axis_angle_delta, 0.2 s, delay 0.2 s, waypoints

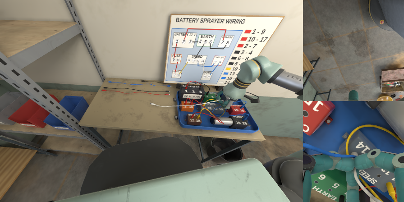R 381 -476 68, 1 0 -100, 0 100 0, 2, tips 0 -7 131, 9 4 132, -9 4 132. L 219 385 325, 0 0 -100, 0 -100 0, 142, tips 0 82 147, 71 -41 147, -71 -41 147. Base. Head -10 50. Camera 97 -11 530, 63 -11 -77, -17 -99 0

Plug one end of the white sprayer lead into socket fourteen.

right position: 0.0 0.0 0.1; rotation: 0.03 1.00 -0.07 0.5; gripper: 0.0; thumb: 0.0 -0.4 0.0; index: -0.1 0.0 -0.3; middle: 0.1 0.0 -0.3
left position: 0.1 -0.2 0.1; rotation: 0.96 0.27 0.00 0.2
base: 0.0 0.0 0.0
